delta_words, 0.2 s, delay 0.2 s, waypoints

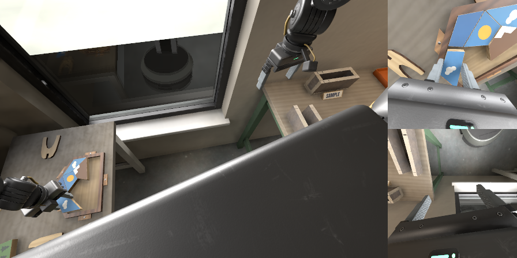R 274 450 428, 0 100 0, -92 0 -40, 110. L -493 721 73, 0 100 0, 67 0 74, 43. Base. Camera 777, 0 88 47, 100 0 0

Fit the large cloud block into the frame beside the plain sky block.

R right 0 L right 1 down 6 near 1 tipaway 0 close 9 B500500500
